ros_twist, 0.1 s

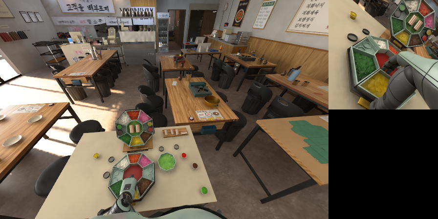R 119 341 849, 0 0 -100, 72 69 0, 93, tips 20 0 149, 31 112 150, 8 112 150, -14 48 79. Base. Head 38 40. Camera 97 52 1684, 60 47 -64, 61 -79 0

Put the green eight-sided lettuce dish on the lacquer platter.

twist: {linear: {x: 0.001, y: 0.001, z: 0.041}, angular: {x: 0.00, y: 0.00, z: 0.00}}
gripper: {position: 0.093}
thumb: {thumb_x: 0.000, thumb_y: 0.000, thumb_z: 0.000}
index: {index_x: 0.000, index_y: 0.000, index_z: 0.000}
middle: {middle_x: 0.000, middle_y: 0.000, middle_z: 0.000}
ring: {ring_x: 0.000, ring_y: 0.000, ring_z: 0.000}
cmd_vel: {linear: {x: 0.000, y: 0.000}, angular: {z: 0.00}}
head: {pan: 0.00, tilt: 0.00}
